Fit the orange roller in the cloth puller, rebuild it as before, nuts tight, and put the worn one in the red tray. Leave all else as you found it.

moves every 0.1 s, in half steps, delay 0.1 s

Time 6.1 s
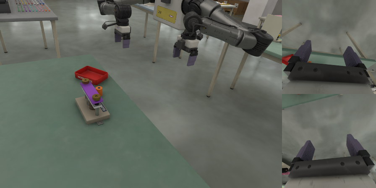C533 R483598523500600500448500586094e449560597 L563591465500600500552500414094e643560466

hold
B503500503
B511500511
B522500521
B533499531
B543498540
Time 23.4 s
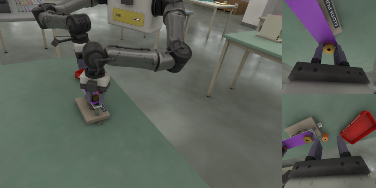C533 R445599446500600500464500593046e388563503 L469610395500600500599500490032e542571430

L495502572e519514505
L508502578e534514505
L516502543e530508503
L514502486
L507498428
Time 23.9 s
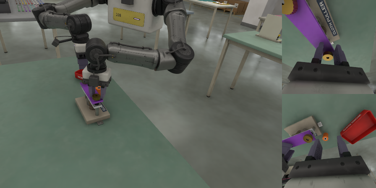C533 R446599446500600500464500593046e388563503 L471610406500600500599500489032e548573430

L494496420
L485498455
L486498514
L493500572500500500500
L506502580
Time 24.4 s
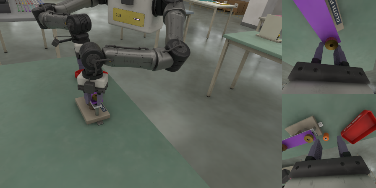C533 R446599446500600500464500593046e388563503 L469610398501600500599499490033e544572430

L515502545
L514500486
L505498428
L494498420
L485498455e468482495
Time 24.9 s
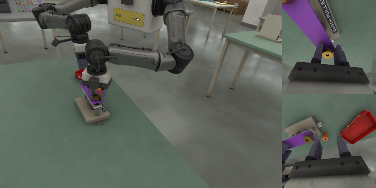C533 R445599446500600500464500593046e388563504 L470610398500600501599501489033e544572430

L486498514
L495500572
L508502580
L515502545
L517500484
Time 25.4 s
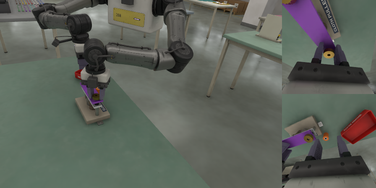C533 R446599446500600500464500593046e388563503 L470610406500600500599500489032e548573431

L507498428
L495498418
L487498453
L486498512
L493500572
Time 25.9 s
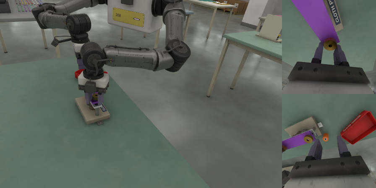C533 R446599446500600500464500593046e388563503 L469609395500600501599500490032e542571430

L508502580e536512504
L517502545e534504501
L514500486
L505500428
L494498420
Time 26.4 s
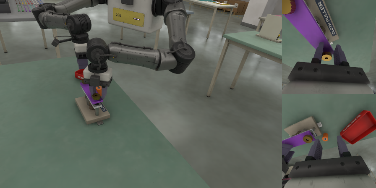C533 R445599447500600500464500593046e388563504 L470610403500600500599500489033e546572430

L485498455
L486498514
L493500572
L506502580
L515502545
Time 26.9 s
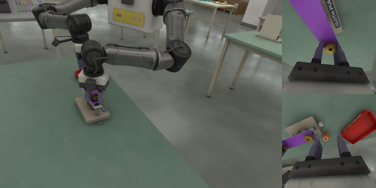C533 R446599446500600500464500593046e388563503 L469609403501600500599499490033e546573431

L516500486
L507498428
L495498418
L485498453
L486498514
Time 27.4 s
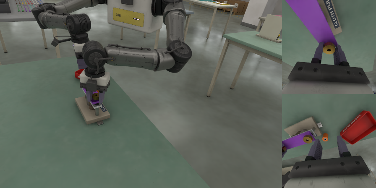C533 R445599446500600500464500593046e388563503 L470609395500600501599500490032e542571430

L492502574e522512503
L505502582
L515502545
L517500484
L507498428
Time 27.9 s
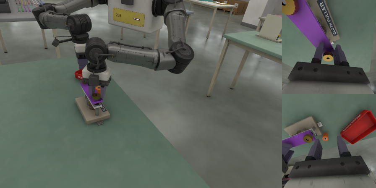C533 R445599447500600500464500593046e388563503 L471609406500600500599500489032e548573430

L495498418
L485498453
L488498512
L495500572
L508500578
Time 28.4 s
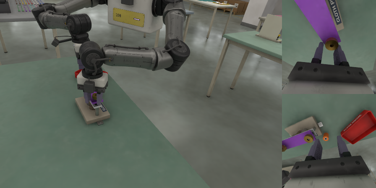C533 R446599446500600500464500593046e388563503 L469609398501600500599499490033e544572430

L516500543
L517500497
L508500463
L501500458
L496500477
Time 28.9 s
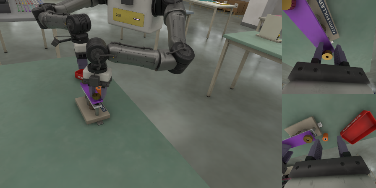C533 R445599446500600500464500593046e388563503 L470609402500600500599500489033e546573430

L495500495500498500467
L496500501500500500500
hold
hold
hold
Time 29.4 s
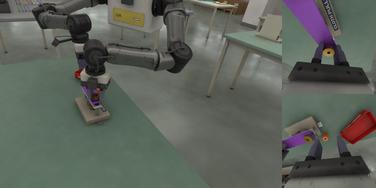C533 R446599446500600500464500593046e388563503 L470609401500600501599500490029e545572430

hold
L500500500500476500500e500498500
L500500500500434500500
L500498500500422500500
L500494500500444500500
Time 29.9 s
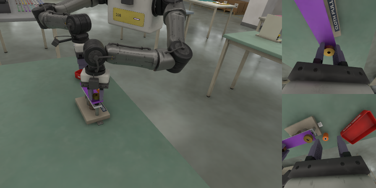C533 R446599446500600500464500593046e388563503 L470609400500600500598500521027e545574431

L500492500500472500500
L500494500500490500500
L500498500
hold
hold
L500486500
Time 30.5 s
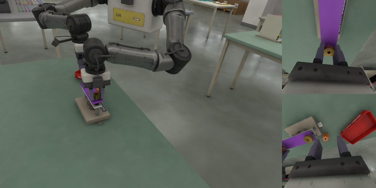C533 R446599446500600500464500593046e388563503 L470608401500600500592500539027e545574431

L500474498
L507476493
R500500498 L514488486
R503502492 L527500472
R507504481500500502500 L539512458
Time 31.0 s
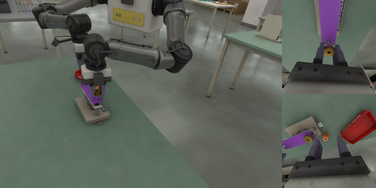C533 R446599446500600500464500593046e389563503 L472604398500600500592500539027e546572430

R516510462 L548524451e529496498
R522514447 L550536449e526500500
R523514441 L548546451e520504501
R523514443 L541556456
R517510458 L532562466
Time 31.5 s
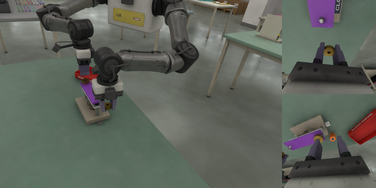C533 R451602433500600500464499593046e400562495 L484613385500600501592500539027e552573431

R510506475 L519560481
R502502488 L507560493
L500556498
R500500500 L500548500
L500542500
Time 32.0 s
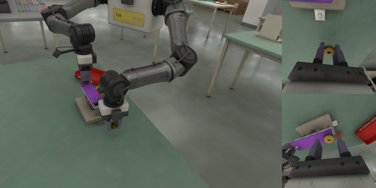C533 R452603429499600500464500593046e403562493 L488629381500600501592500539027e551578433

L500530500
L498518500
L502514498497498495500
hold
hold
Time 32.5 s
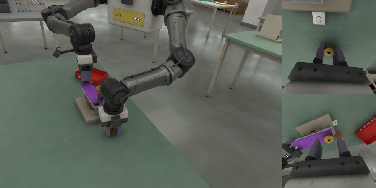C533 R453603429499600500464500593046e403562493 L487634382497600503593502538027e550580434

R500506500
R500516500
R500524502
R502526502
R500522500
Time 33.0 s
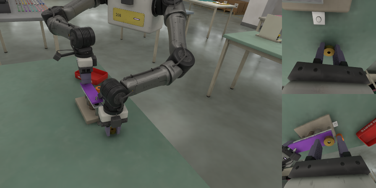C533 R453608429499600500464500593046e404565494 L487634382497600503593501538027e550580434

R500514500
hold
hold
R500500500500502500460
R500500500500502500460
R500500500500500500460
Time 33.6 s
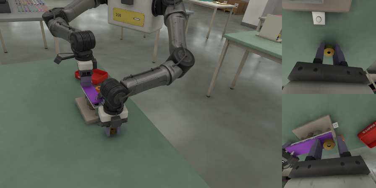C533 R453610429499600500465500594046e404566494 L487634382497600503593501538027e550580434

hold
R500500500500500500460
R500500500500500500467
hold
hold
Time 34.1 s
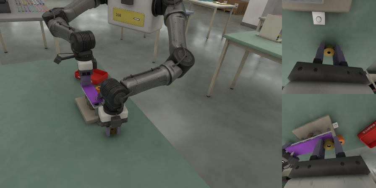C533 R453610429499600500465500594029e404566494 L487634382497600503592501538027e550580434

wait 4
R502500500500454498500e496488497
R502500500500408498500
R502500500500392500500
R502500500500392500500
R502500500500392500500e496482497
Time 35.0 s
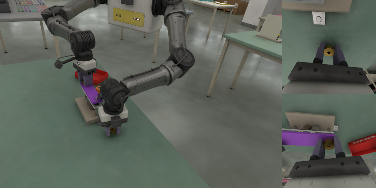C533 R453610429500600500415500553029e403562494 L487634381497600503592501538027e550580434

R502500500500400500500
R502500500500436500500
hold
hold
hold
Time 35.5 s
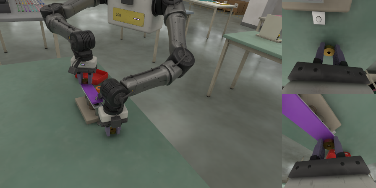C533 R452610429500600500400500497029e403560493 L487634381497600503592501538027e550580434

R502500500500500500510 L506512499495496493516
R502500500500500500504
hold
L504512499
hold
hold
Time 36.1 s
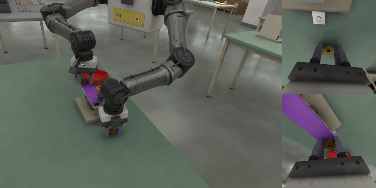C533 R453610429500600500400500497033e403560493 L487634381498600503592501538043e550580434

R496500501 L504508499
R488500500 L504502499
R486500512 L504488499
R489500535 L502468498
R496500540 L498460500496500497500
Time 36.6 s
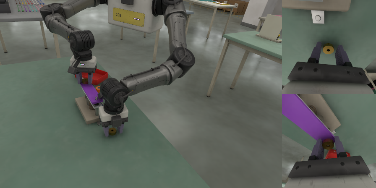C533 R452610430500600499400500497033e400561495 L489632381500600501592500539043e551579433

R508500524 L496472501
R517500482 L498486502500522500500
R517500430 L502492498500562500500e505484493
R504500422 L503496496500590500500e505482493
R491498456 L503498496500598500500
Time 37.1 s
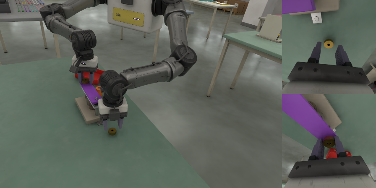C533 R453610426499600500400499498033e407560491 L487626382500600500600500509043e552575431

R484498514 L502502500500598500500
R483500570500500500500e436504533 L497504504500598500500
R494502578e440504533 L497502504500598500500
R507502546 L496500501500600502500
R516502486 L498500500500598500500
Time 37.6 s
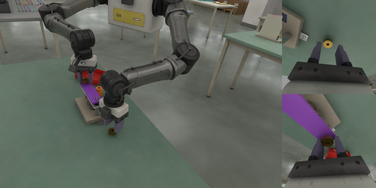C533 R452610434500600500400500497033e398560496 L488626381500600500567500425043e553573430

R517500430 L502500498500598500500e501486494
R504498424 L503498496500600500500
R490498458 L505498497500600500500
R482498513 L502500500500598500500
R483500570 L497502504500598500500
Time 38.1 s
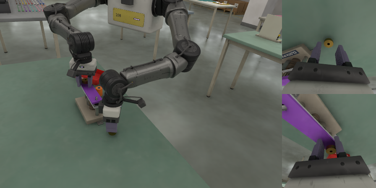C533 R452609423500600500400500497033e405559492 L489626381500600500479500402043e553570430

R494502578 L495502503500598500500
R509502544 L498502502500598500500e501486496
R516500486 L498500500500578500500
R517500430 L503498496500536500500
R506500424
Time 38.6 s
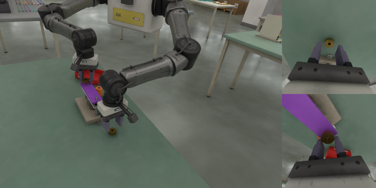C533 R453609431499600500400499497033e404560493 L488626382501600500414501448043e553567429

R492498458 L502498498500500500500
R484498514
R483500568e436502533
R494500578
R507500546
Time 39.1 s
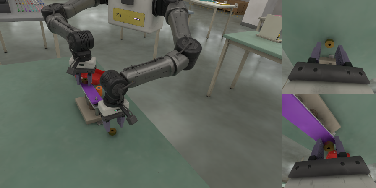C533 R452609431500600500400500497034e399560496 L488626381501600500414501449043e553567429

R516500488
R517500430
R504500422
R490500458
R482500513
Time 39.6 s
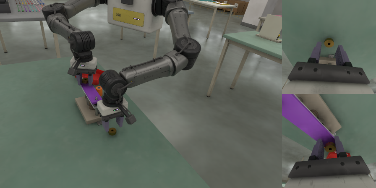C533 R453609423500600501400500497033e408559491 L488626381501600500414501449043e553567429

R483500570
R496500578
R509500546
R516500488e518490487
R515500429
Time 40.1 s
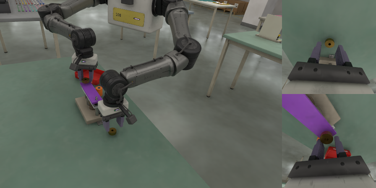C533 R453609435500600500400500497033e400560495 L488626382500600500414501449043e553567429

R504498422
R492498458
R484498514
R483500568
R496500576
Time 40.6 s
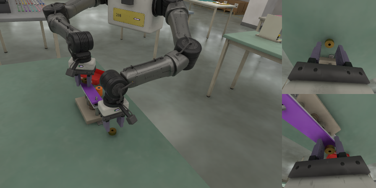C533 R452609426500600500400500497034e401560494 L488626381501600500414501449043e553567429

R509502544
R516502488
R517500430
R504498422
R490498458
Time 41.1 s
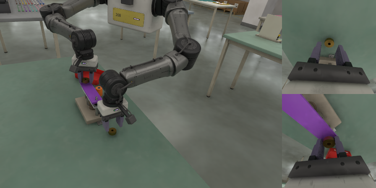C533 R453609426499600501400499498033e407560491 L487626381500600500414501449043e553568429

R481498515
R481500570e434502534
R496500578
R509500544
R516500486
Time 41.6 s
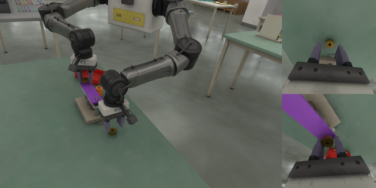C533 R452609434500600500400500497033e398560496 L488626381500600500414501449043e553567429

R517500430
R506500422
R491498456
R484500514
R483500570
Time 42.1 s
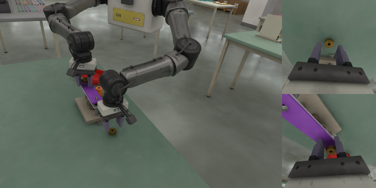C533 R452609423500600500400500497033e405559492 L488626381501600500414501449043e553567429

R496502578
R510500542e478500513
R517500497
R514498464
R504500462
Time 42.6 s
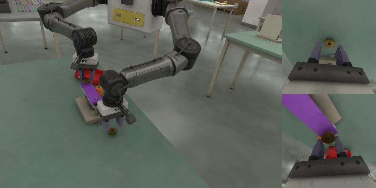C533 R453609433499600500400499497033e401560494 L488626381500600500414501449043e553568429

R499500480
R495500495
hold
R496500499
R498500500500500500468
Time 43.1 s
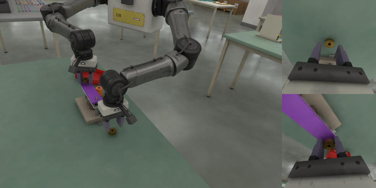C533 R453609429500600500400500497033e403560493 L488626381500600500414501449043e553568429

hold
hold
hold
R500500500500492500500
R500500500500456500500
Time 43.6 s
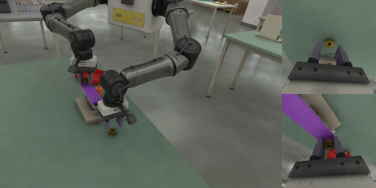C533 R452609429500600500400500496029e402560493 L488626381500600500414501449043e553568429

R500500500500422500500
R500496500500430500500
R500492500500458500500
R500494500500482500500
hold
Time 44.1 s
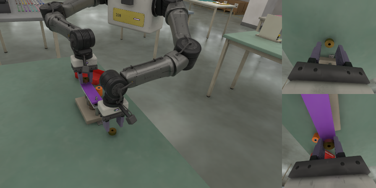C533 R452608429500600500414500449029e402558493 L488626381500600500414501449043e553568429

hold
R500486500 L493462509500500500516
R500472500e496480497 L485426520
R493472503e490478500 L470416534
R486482510 L458430550
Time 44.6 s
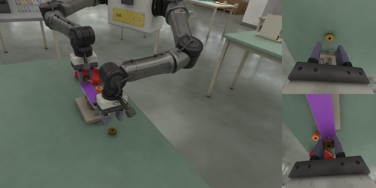C533 R452604429500600500414500449029e401555493 L486616384500600500414500449043e554563427

R474496524 L450446563
R463510533 L447460569
R456524538 L445470568
R453534541 L445480566e472496500
R453546541 L448492563e467500501
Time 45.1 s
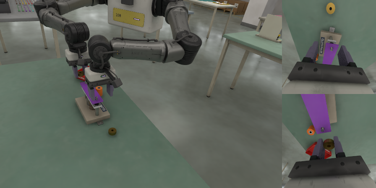C533 R443606437500600500414500449029e390558501 L471603402500600500414500449059e548561427

R453554541 L455500558e467502501
R455566540 L467508543e475508502
R458572534 L480510525
R472574524 L490508511
R483570516
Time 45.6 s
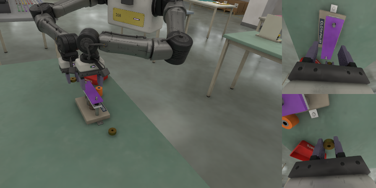C533 R431623447500600500414500449029e381567511 L462604413501600500414500449059e542562427

R493552505
R498534502 L502500500
R500520500
R500512500
hold
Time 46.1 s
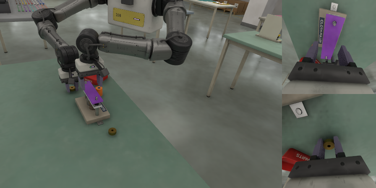C533 R430635448500600500414500449029e382572513 L462604414500600500414501449059e542562427

hold
R500500500500500500515 L500510498
L500520498
L500530500
L498534502
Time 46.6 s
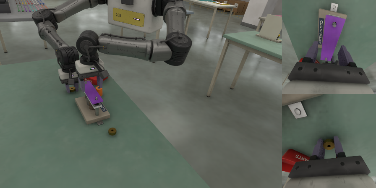C533 R430635448500600500414500449038e382572513 L462607413501600500414501449059e542564428

L498528500
L500518500500500502460
R500494498 L500508500500500502460
R500484500 L500502500500500500460
R500468500e492478497
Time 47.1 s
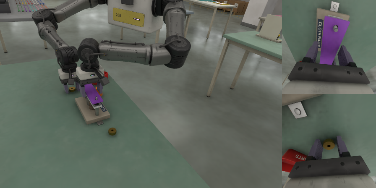C533 R430634448500600500414500449044e382571513 L462613413500600500414500449059e542566428

R500458500 L500498500
R498466498 L500498500500500500460
R500480500 L500500500500500500490
R500490500 L500500500500500500490
L500500500500500500490
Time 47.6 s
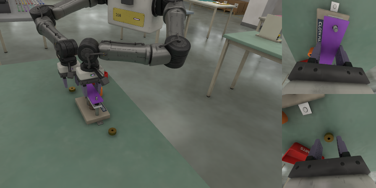C533 R430626448500600500414500449044e380567512 L462613413500600500414500449043e542566428

R500500500
hold
hold
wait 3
L500490500
L500478500
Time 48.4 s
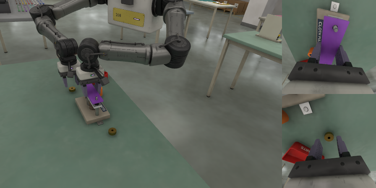C533 R430626448500600500414500449044e380567512 L462613413500600500414500449043e542566428

L500464500
R500494498 L502458498
R507462491 L509462495
R519430481 L519474493
R536420461 L540488488
